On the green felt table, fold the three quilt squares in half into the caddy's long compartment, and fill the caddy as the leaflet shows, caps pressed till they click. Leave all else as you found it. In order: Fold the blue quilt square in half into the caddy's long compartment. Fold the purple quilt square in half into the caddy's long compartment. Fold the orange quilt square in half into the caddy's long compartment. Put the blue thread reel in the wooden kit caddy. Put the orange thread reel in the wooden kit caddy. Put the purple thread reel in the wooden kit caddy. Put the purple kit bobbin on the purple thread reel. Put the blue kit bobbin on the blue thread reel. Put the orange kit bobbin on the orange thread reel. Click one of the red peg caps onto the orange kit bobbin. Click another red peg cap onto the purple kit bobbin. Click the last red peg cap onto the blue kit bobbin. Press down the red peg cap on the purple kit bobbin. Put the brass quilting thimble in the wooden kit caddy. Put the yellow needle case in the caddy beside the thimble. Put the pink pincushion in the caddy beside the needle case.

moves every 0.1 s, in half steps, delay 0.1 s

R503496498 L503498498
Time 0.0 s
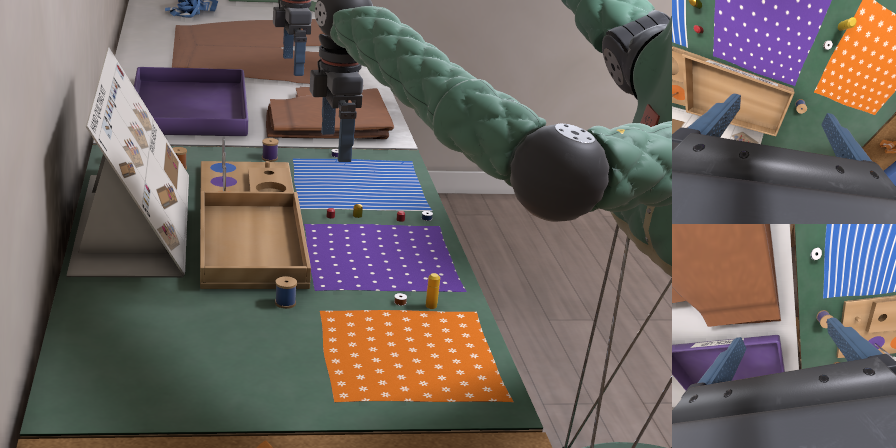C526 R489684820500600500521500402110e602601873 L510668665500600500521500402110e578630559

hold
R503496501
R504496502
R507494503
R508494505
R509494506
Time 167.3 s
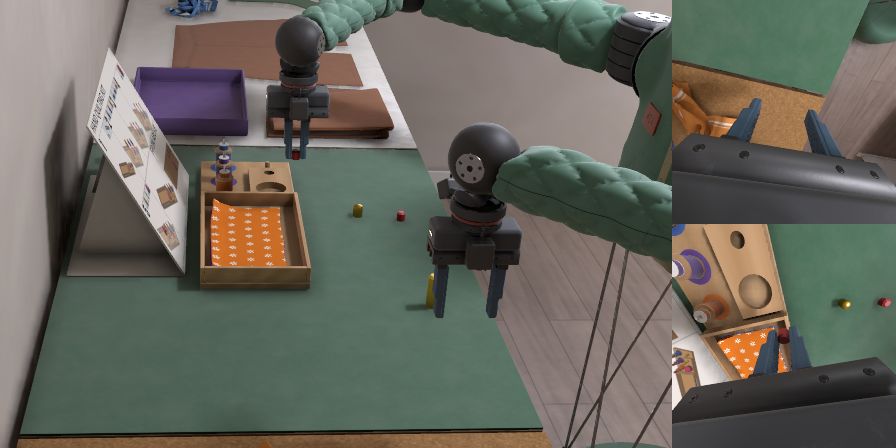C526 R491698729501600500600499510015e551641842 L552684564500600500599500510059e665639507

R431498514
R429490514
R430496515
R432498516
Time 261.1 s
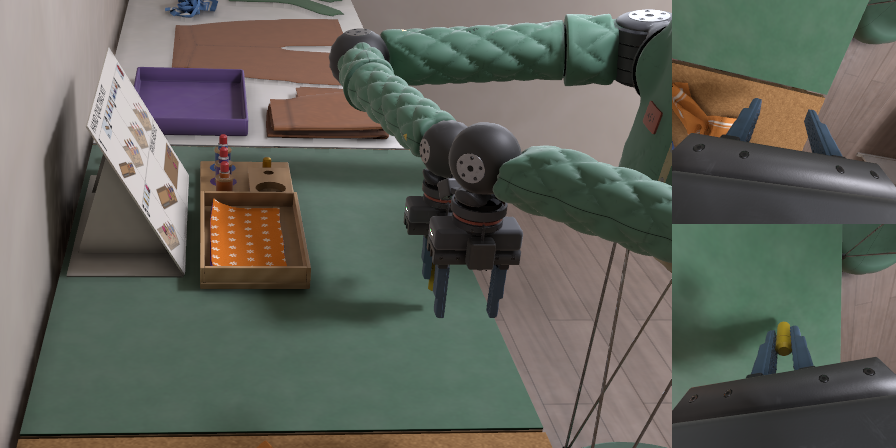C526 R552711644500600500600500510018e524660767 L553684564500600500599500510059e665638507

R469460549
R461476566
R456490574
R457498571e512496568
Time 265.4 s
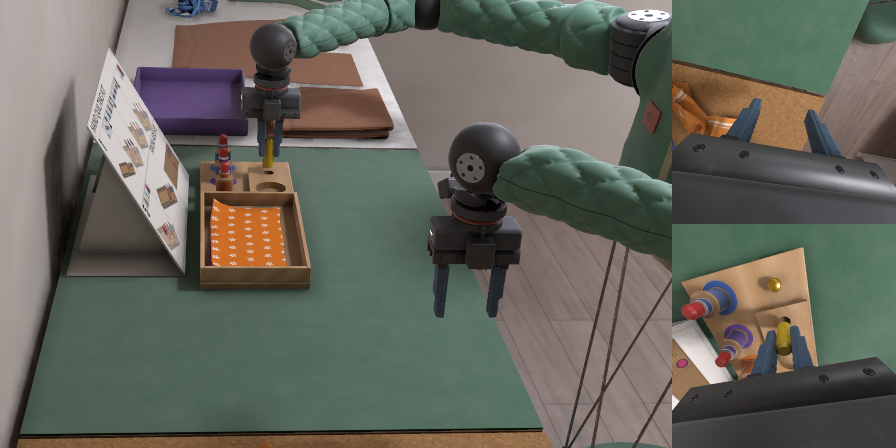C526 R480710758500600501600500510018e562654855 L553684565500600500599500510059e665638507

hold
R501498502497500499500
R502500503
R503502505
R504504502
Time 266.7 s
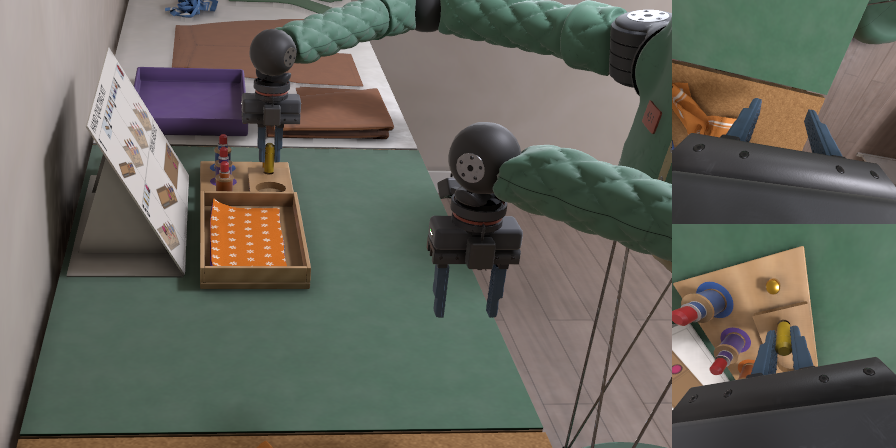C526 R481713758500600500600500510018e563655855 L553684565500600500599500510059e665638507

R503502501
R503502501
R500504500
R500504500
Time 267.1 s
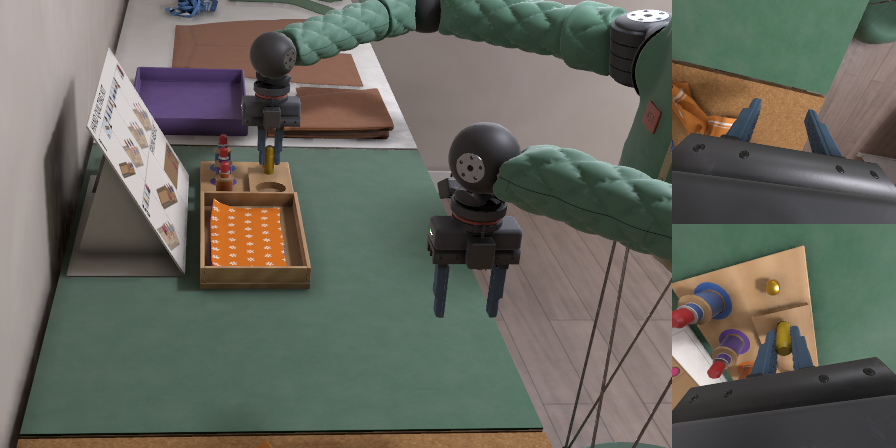C526 R481715758500600500600500510018e563655855 L553684565500600500599500510059e665638507

R503504501
R503504501
R501502502
R501502502
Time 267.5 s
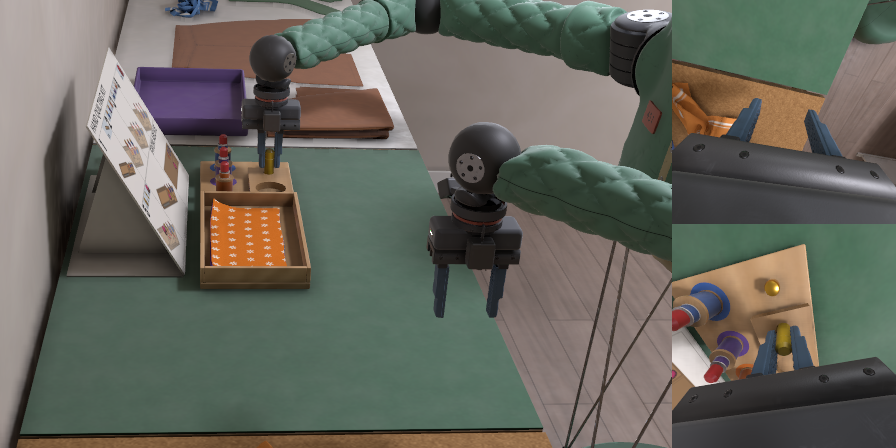C526 R481716758500600500600500510018e563656855 L553684565500600500599500510059e665638507

R503504501
R503504501
R501504502
R501504502
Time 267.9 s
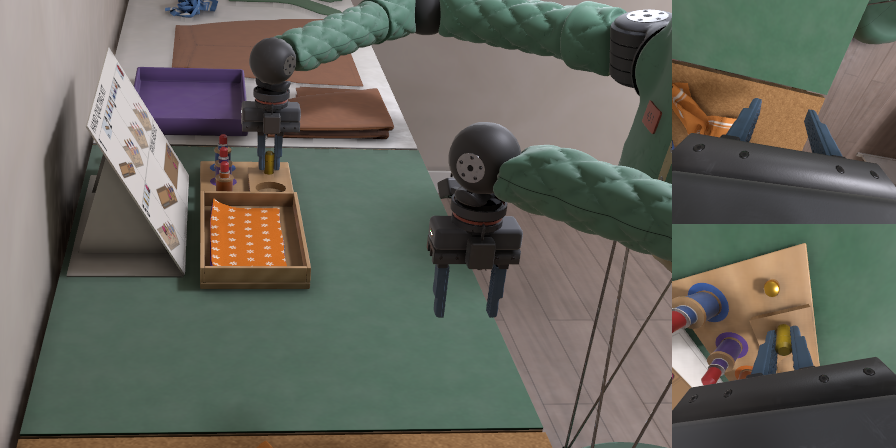C526 R481717758500600500600500510018e563656855 L553684565500600500599500510059e665638507

R501498502
hold
hold
hold
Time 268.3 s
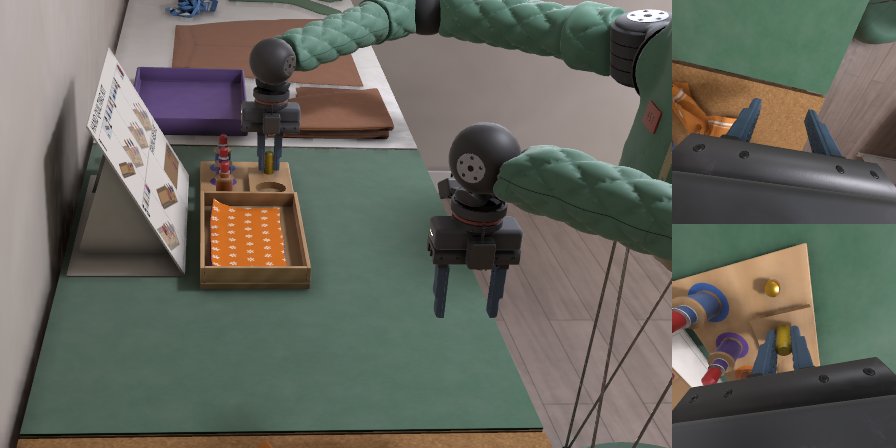C526 R480717758500600500600500510018e563656855 L552684564500600500599500510059e665638507

hold
hold
R503498501500500500514
hold
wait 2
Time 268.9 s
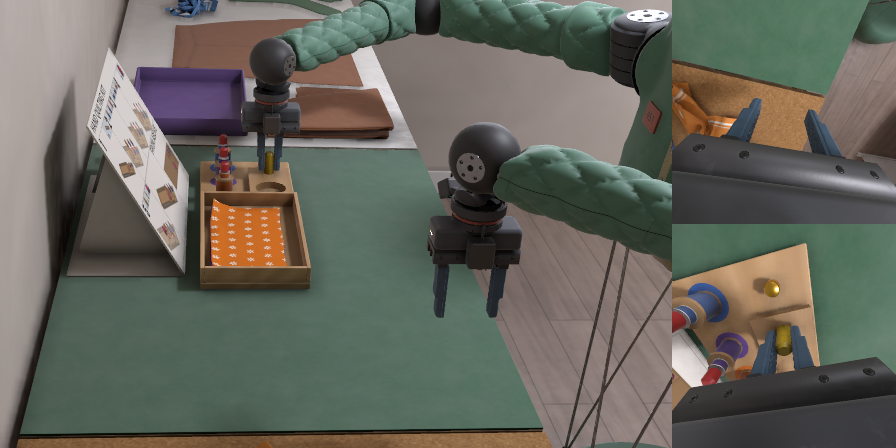C526 R481717758500600500600500510030e563656855 L553684565500600500599500510059e665638507

hold
hold
R501490502
R501484502
R501476502
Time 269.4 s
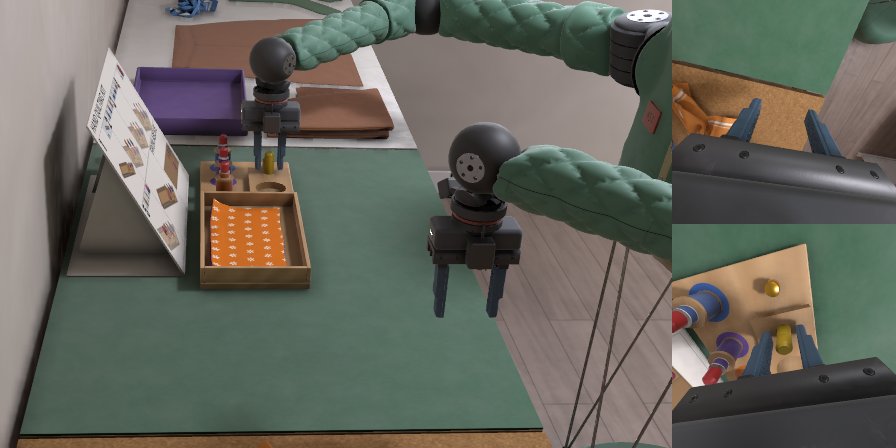C526 R481717758500600500600500510032e563656855 L553684565500600500599500510059e665638507

R501470502
R503462501
R503456501
R499450503
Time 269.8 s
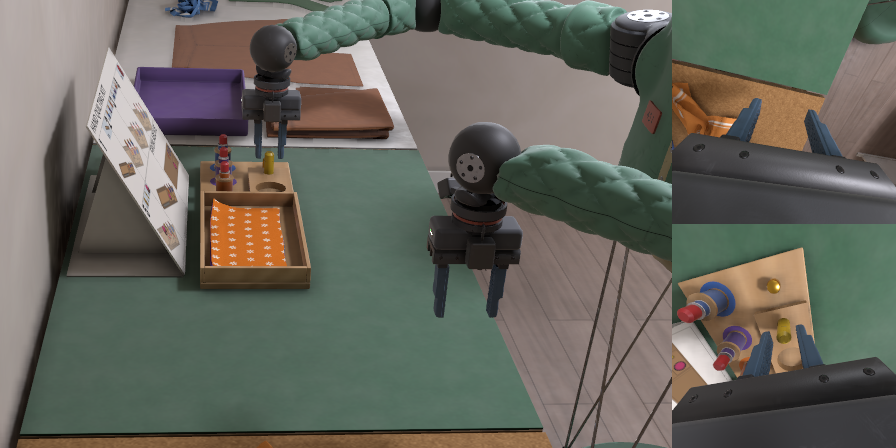C526 R481710758500600500600500510032e563655855 L553684565500600500599500510059e665638507

R494448506500500500505
R481452514
R465462524500500500510
R455478533e487492487
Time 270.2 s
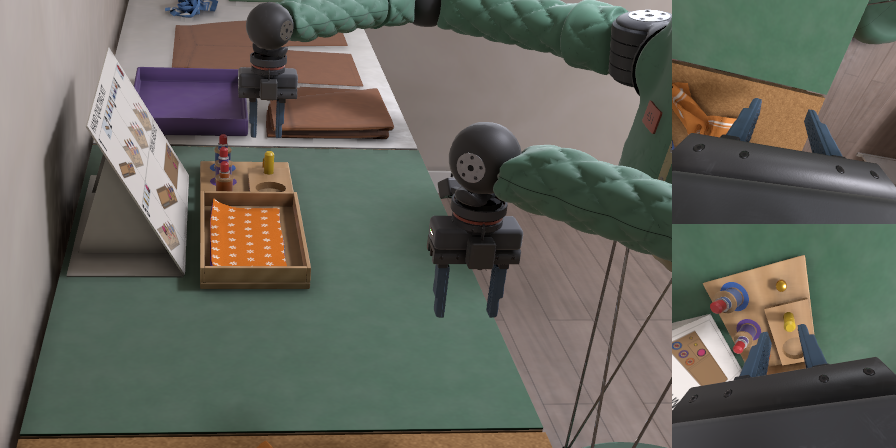C526 R477700760500600500600500510043e563652855 L553684565500600500599500510059e665638507

R451492535500502500507e486496485
R449498536e481496481
R450500538501500502506e481502481 Le487512501
R450496538
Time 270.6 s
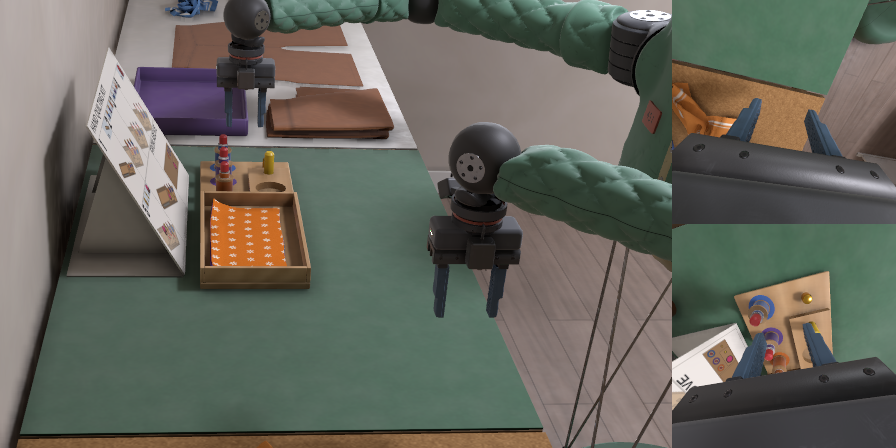C526 R466699768501600500600500509056e561650853 L553685565500600500599500510059e665638507

R451496535500500500506
R449500536500500500500
R449498536501500502506
R448498534
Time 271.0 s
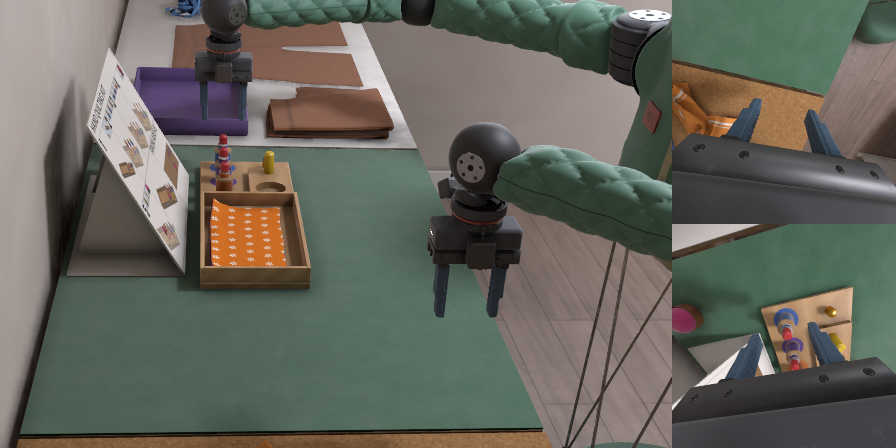C526 R455699776501600500600499510068e558650850 L553684565500600500599500510059e665639507

R448500530
R445502522
R443504514e464498454
R443508503
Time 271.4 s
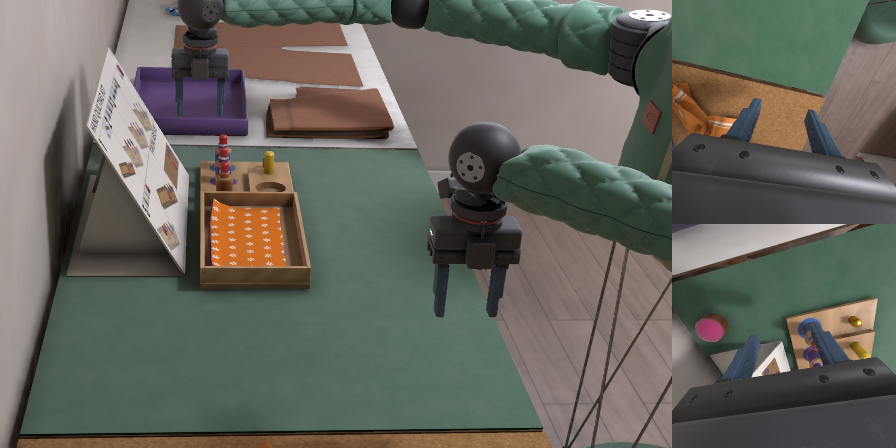C526 R441700782500600500600500510068e552650844 L552684565500600500599500510059e665639507

R440508497500500500503
R442512494
R444512493
R444512493
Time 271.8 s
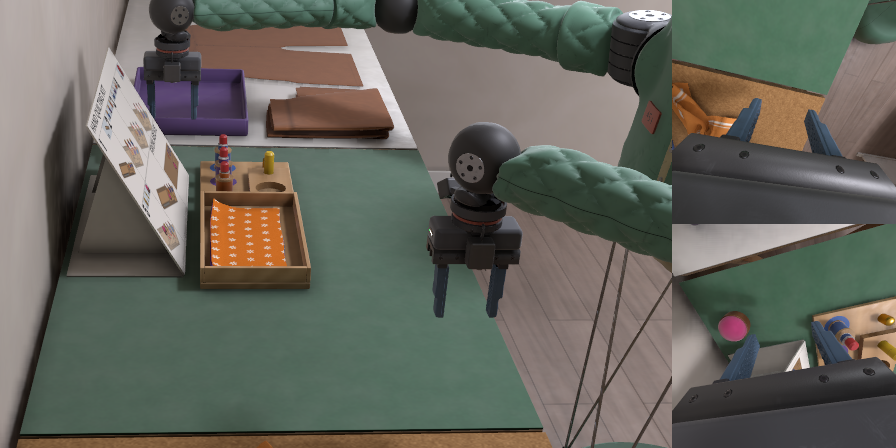C526 R429702781501600500600499510071e546651835 L552684565500600500599500510059e665639507

R444512493
R445510492
R448510492e461504414
R455508495e464502416
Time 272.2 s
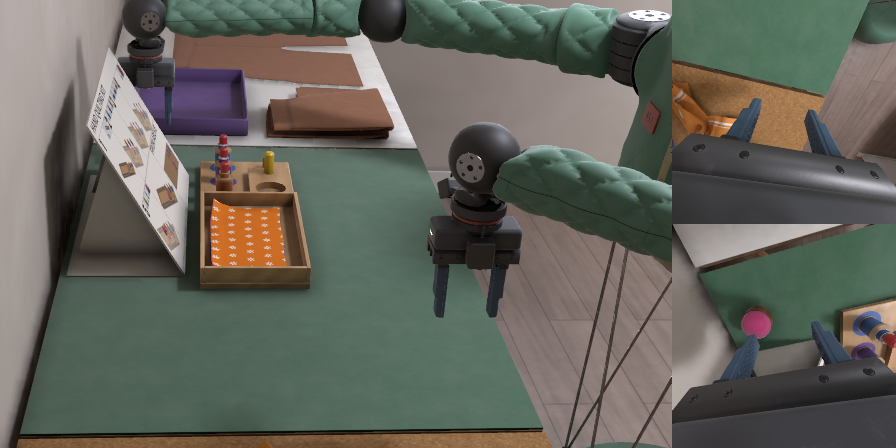C526 R416705779501600500600499510071e538652821 L552684565500600500599500510059e665639507

R460506496e466502415
R467510497
R477514498
R488518500
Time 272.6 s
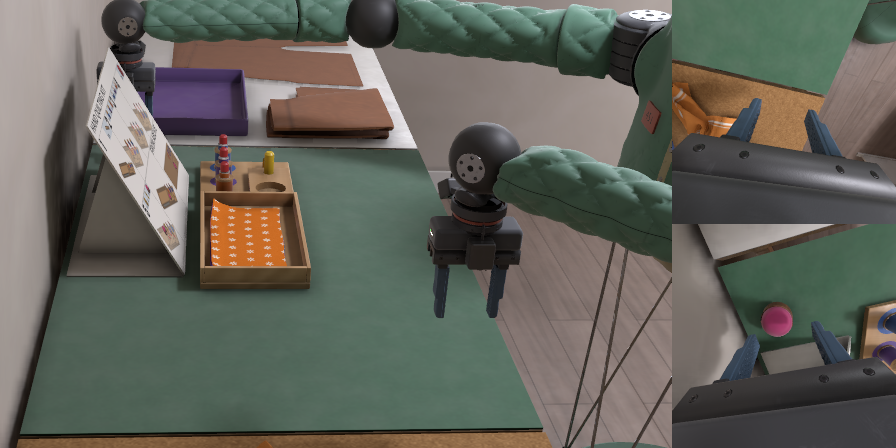C526 R408708778501600500600499510071e532651808 L553684564500600500599500510059e665639507

R494518501499500503500
R498514501
R501508502
R503502501
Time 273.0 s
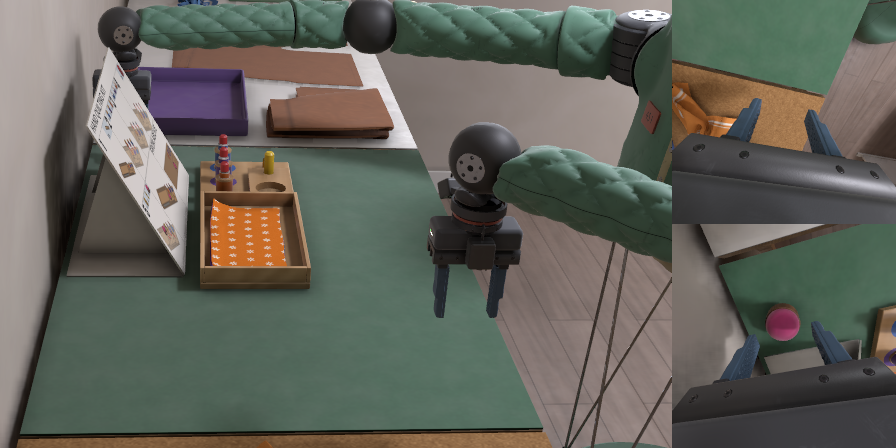C526 R406712778500600500600500510071e531653805 L553684564500600500599500510059e666639507

hold
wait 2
R503500501
R502504499
R502508499502500499500
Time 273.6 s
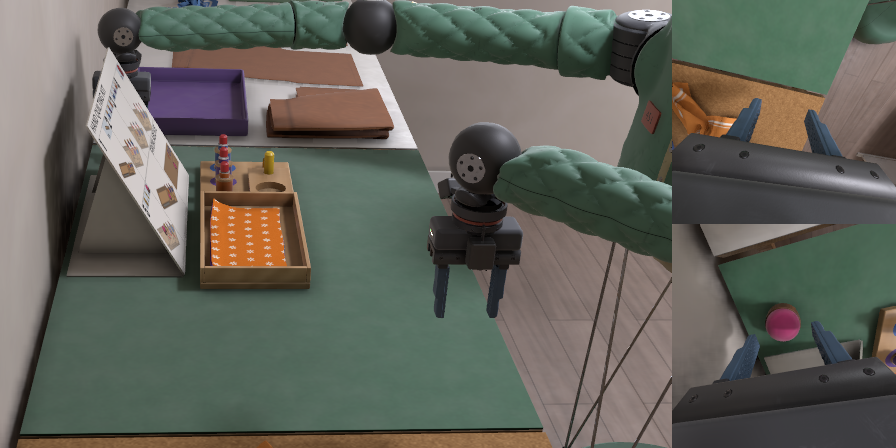C526 R406713778500600500600500510071e531654805 L553684564500600500599500510059e666639507

R503510501
R504510502
R502508503
R504508502
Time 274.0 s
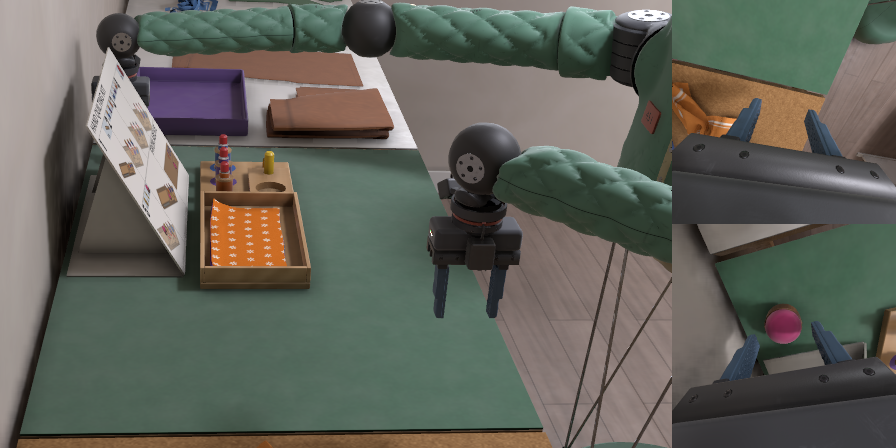C526 R406715778500600500600499510071e531655803 L552684564500600500599500510059e665639507

R504510502
R504510502
R503508501
R503508501
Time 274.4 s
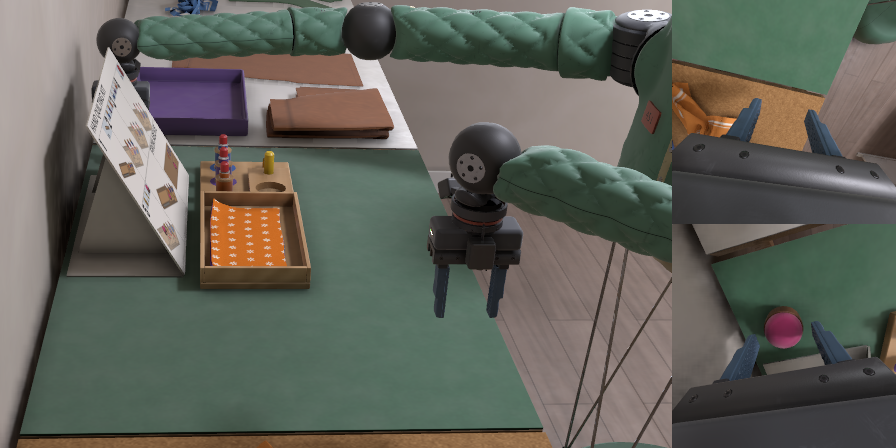C526 R406718778500600500600499510071e530656803 L553684564500600500599500510059e666639507

R504508502
R504508502
R504508502
R504508500
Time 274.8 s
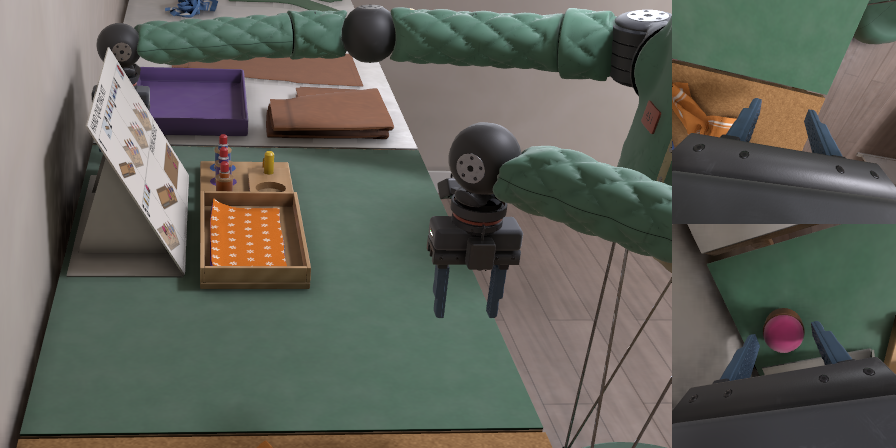C526 R405720778500600500600500509071e530657803 L553684564500600500599500510059e666639507

R503508501
R503506501
hold
hold
